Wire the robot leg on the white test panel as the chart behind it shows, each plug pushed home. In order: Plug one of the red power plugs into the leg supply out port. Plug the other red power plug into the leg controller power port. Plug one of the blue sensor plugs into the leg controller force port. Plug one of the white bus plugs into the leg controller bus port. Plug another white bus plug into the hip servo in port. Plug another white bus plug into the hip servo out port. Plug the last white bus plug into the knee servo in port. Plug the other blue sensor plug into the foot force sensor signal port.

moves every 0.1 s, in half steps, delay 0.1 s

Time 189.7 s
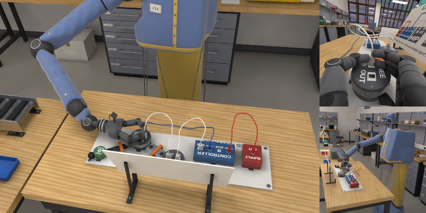C543 R470741459597506476476494403006t500482659i515507659m485514660e336698576

R504524500
R503498499500500500500
hold
Rm500481488
hold
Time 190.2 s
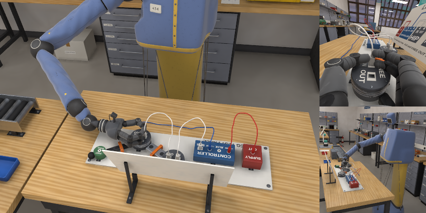C543 R470740459597506476476494403006t500482659i515507659m485513660e336698577

R504500500
hold
R502498501500500500500
hold
hold
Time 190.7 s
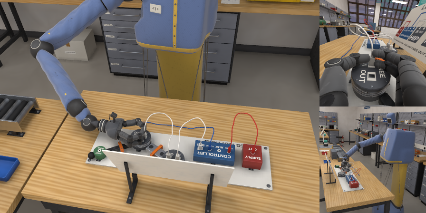C543 R470740459597506475476495403006t500482659i515507659m485514660e336698577

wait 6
Rt500524484i500482489m500482489
Rt500516490i500491494m500489493
R504500500499500502500t500503497i500506499m500501498
Rt500495499i500514501m500507500
Rt500494500i500515501m500508500
Rt500494501i500512502m500507501
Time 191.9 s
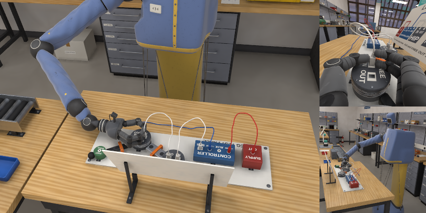C543 R470741459597506475476494403014t500480658i515515659m485517659e336698577

Rt500497500i500504500m500506501
Rt500499500m500505501
Rt500501500i500499500
R502498501i500499500
R502496501
Rm500500501
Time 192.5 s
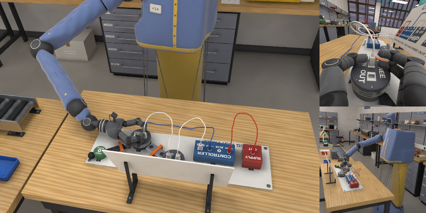C543 R470741459597506475476494403024t500477659i515522660m485524660e336698577

R504496500
Rm500499500
Rm500498500
Rm500498499
hold
R502496501500498500500t500505500i500495500m500494500
R502496501500494500500m500495500
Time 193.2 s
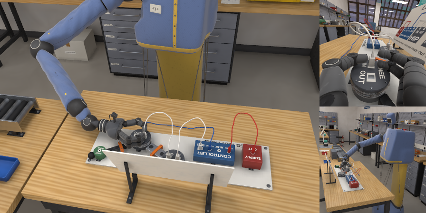C543 R470740459597506476476494403023t500477659i515522660m485522660e336698577

R502494501500492500500i500495500m500495500
Rt500498500i500495500m500495500
Ri500495500m500495500
Ri500495500m500495500
Ri500495500m500500499
